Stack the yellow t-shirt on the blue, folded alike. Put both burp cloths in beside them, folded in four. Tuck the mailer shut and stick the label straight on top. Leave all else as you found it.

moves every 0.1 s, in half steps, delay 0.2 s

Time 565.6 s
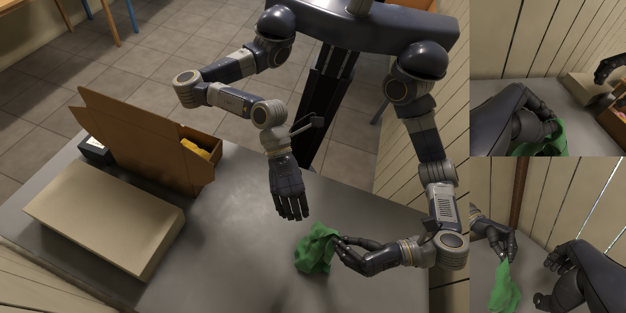C554 R547649319542588478495478403046t515516624i521577625m504578625r488578622l473580609e472636407 L577664300435553554565503576000t517459625i522449626m507452626r488453622l472451609e668665353

R494520527504508474500e497542540 L523466513479494481500
R493520526506508473500 L522466512478494483500e531466498
R494518524506508473500 L522466512476494481500
R500520521501510474500 L519464515478494480500
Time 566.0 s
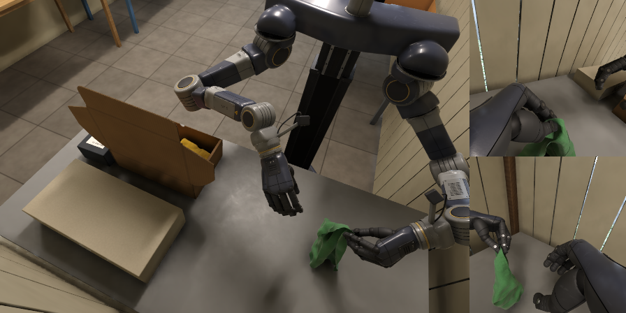C554 R547653323556580478486483403046t515516624i521577625m504578625r488578622l473580609e471646417 L582659301441569542563507578000t517459625i522449626m507452626r488453622l472451609e676658354

R505526518499512475500 L515462519476492481500
R506528514499514475500 L511462521475492480500
R506526514499514475500 L511464521475492480500
R508526515497514473500 L511464521475492480500
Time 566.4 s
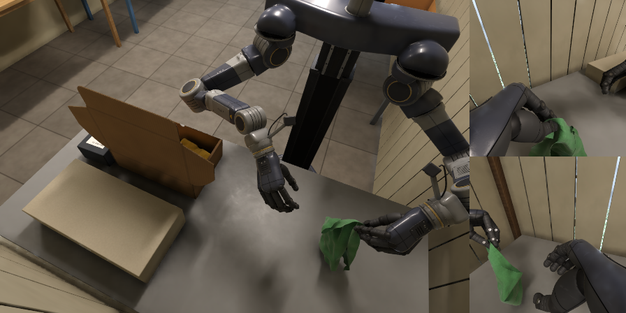C554 R548658327570565472473488405046t515516624i521577625m504578625r488578622l473580609e476659426 L586650304452585522559513580000t517459625i522449626m507453626r488453622l472451609e681651354

R508528515497514473500 L510464519475492480500
R508528515499514475500e546556547 L510464519475492480500e515446489
R508526515499514475500 L510464519475490480500
R508526515499514475500 L510464522475490480500
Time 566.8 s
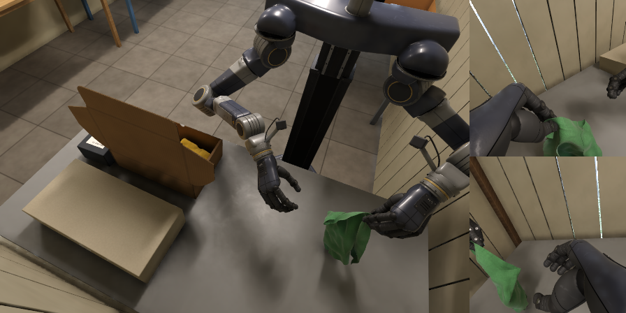C554 R550664330579549463460494408046t515516624i521577625m504578625r488578622l473580609e486674437 L589643307465594502556520580000t517459625i522449626m507453626r488453622l472451609e685641352

R508528515499514475500 L510464522475492480500
R506518511498510482500 L506476514482494487500
L502490507494498495500
hold
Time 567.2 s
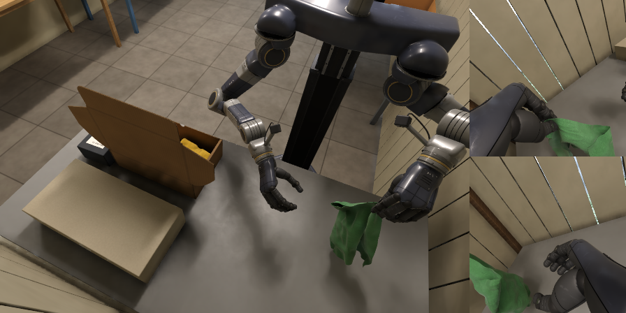C554 R551669332582534454451500413046t515516624i521577625m504578625r488578622l473580609e499683447 L592636310478596483554526580000t517459625i522449626m507453626r488453622l472451609e687630350

hold
hold
hold
hold
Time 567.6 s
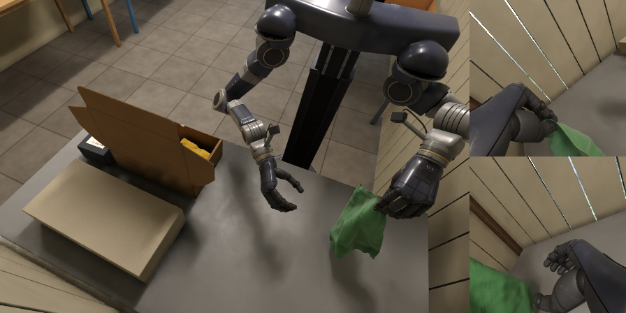C554 R551669332582534454451500413046t515516624i521577625m504578625r488578622l473580609e499683447 L592636310479596484554526580000t517459625i522449626m507453626r488453622l472451609e687630350

hold
hold
hold
hold
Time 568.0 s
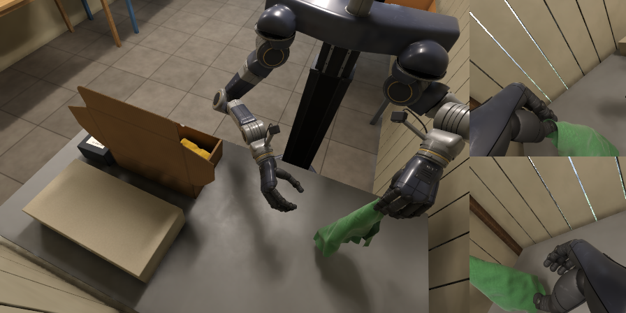C554 R551669332582534454451500413046t515516624i521577625m504578625r488578622l473580609e499683447 L592636310478596484554526580000t517459625i522449626m507453626r488453622l472451609e687630350

hold
hold
hold
L500498503499500499500
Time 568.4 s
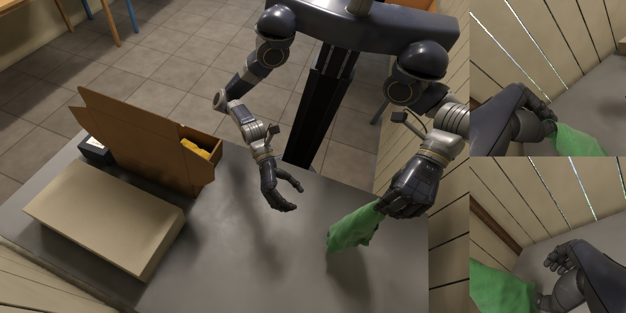C554 R551669332582534454451500413046t515516624i521577625m504578625r488578622l473580609e499683447 L592636310478596484554526580000t517459625i522449626m507453626r488453622l472451609e687630350

hold
hold
hold
hold
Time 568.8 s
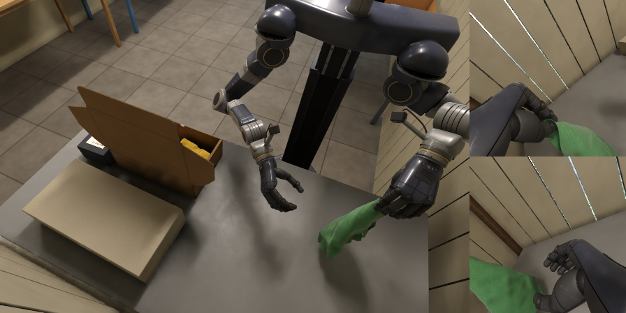C554 R551669332582534454451500413046t515516624i521577625m504578625r488578622l473580609e499683447 L592636310479596483554526580000t517459625i522449626m507453626r488453622l472451609e687630350

hold
hold
hold
hold
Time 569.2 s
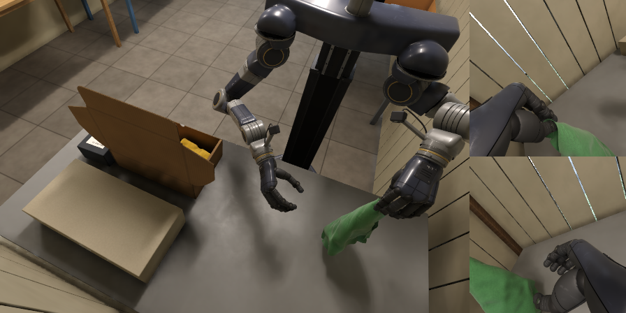C554 R551669332582534454451500413046t515516624i521577625m504578625r488578622l473580609e499683447 L592636310479596483554526580000t517459625i522449626m507453626r488453622l472451609e687630350

hold
hold
hold
hold
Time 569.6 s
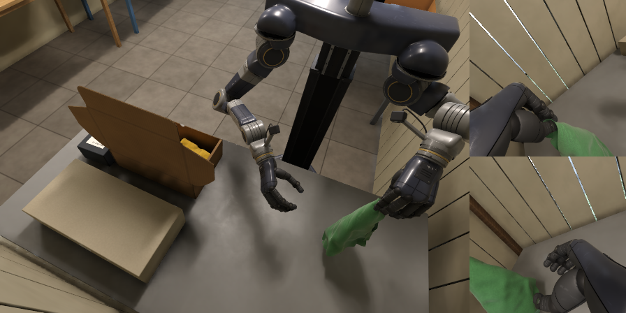C554 R551669332582534454451500413046t515516624i521577625m504578625r488578622l473580609e499683447 L592636310479596483554526580000t517459625i522449626m507453626r488453622l472451609e687630350

hold
hold
hold
hold
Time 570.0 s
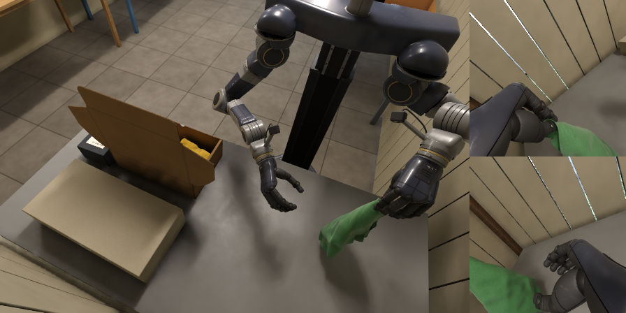C554 R551669332582534454451500413046t515516624i521577625m504578625r488578622l473580609e499683447 L592636310479596483554526580000t517459625i522449626m507453626r488453622l472451609e687630350

hold
hold
hold
hold
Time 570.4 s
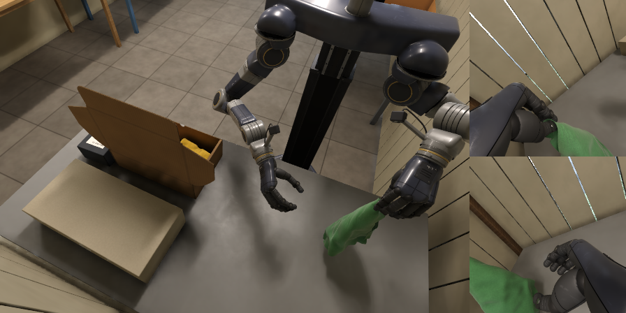C554 R551669332582534454451500413046t515516624i521577625m504578625r488578622l473580609e499683447 L592636310479596483554526580000t517459625i522449626m507453626r488453622l472451609e687630350

hold
hold
hold
hold
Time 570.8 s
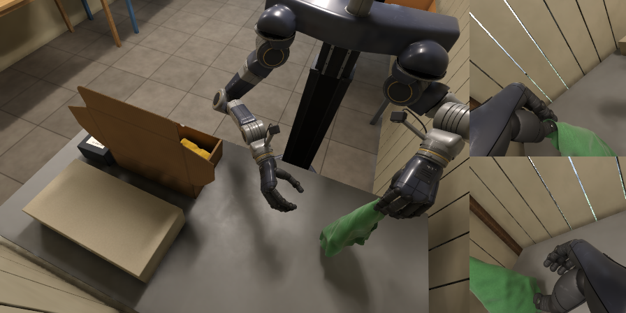C554 R551669332582534454451500413046t515516624i521577625m504578625r488578622l473580609e499683447 L592636310479596483554526580000t517459625i522449626m507453626r488453622l472451609e687630350

hold
hold
hold
hold
